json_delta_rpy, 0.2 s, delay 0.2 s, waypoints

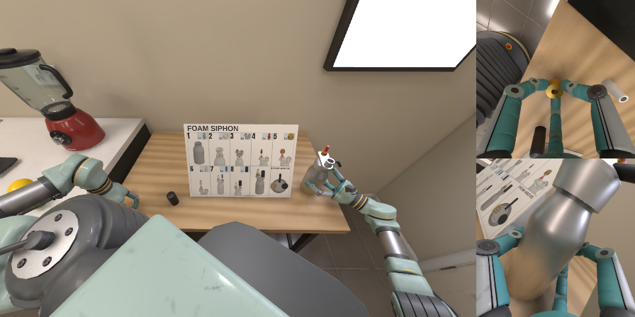R 595 -9 896, 20 98 1, 98 -20 -1, 63, tips 0 -58 146, 14 26 142, -17 26 143. L 88 543 851, 1 0 -100, -7 100 0, 22, tips 0 17 146, 17 -10 146, -17 -10 146. Base. Head 33 47. Camera 89 45 1424, 57 37 -73, 54 -84 0

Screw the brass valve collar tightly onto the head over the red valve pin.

{"right": {"position": {"x": -1.0, "y": -0.4, "z": -5.2}, "rotation": {"roll": -0.4, "pitch": -0.3, "yaw": -0.1}, "grip": 0.34, "thumb": {"thumb_x": 1.0, "thumb_y": 18.0, "thumb_z": -1.0}, "index": {"index_x": 1.4, "index_y": -10.8, "index_z": -0.7}, "middle": {"middle_x": -1.3, "middle_y": -11.8, "middle_z": -0.7}}, "left": {"position": {"x": 24.7, "y": -19.9, "z": 94.6}, "rotation": {"roll": -0.2, "pitch": 0.4, "yaw": -0.2}, "grip": 0.05, "thumb": {"thumb_x": 0.0, "thumb_y": -21.4, "thumb_z": -11.2}, "index": {"index_x": -24.9, "index_y": 15.0, "index_z": -16.3}, "middle": {"middle_x": 26.2, "middle_y": 15.5, "middle_z": -17.2}}, "base": {"forward": -0.3, "left": 0.7, "turn_left": 0.0}, "head": {"pan": -0.9, "tilt": 0.3}}
